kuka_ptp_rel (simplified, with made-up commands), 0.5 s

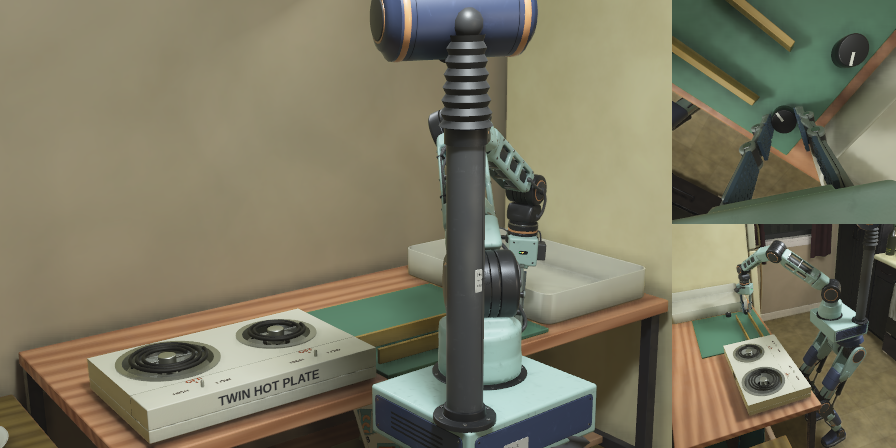R joints 33 52 -33 81 34 58 -123, 388 -455 36, 4 5 -100, 75 -66 0, 35. Torso joints 349. Base. Camera -1010 1008 741, 79 -56 -24, -58 -81 -3

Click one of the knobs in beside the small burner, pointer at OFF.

PTP_REL {A1 -6.13, A2 -8.79, A3 -3.36, A4 7.28, A5 -2.14, A6 1.18, A7 9.24}
GRIP(24.0)
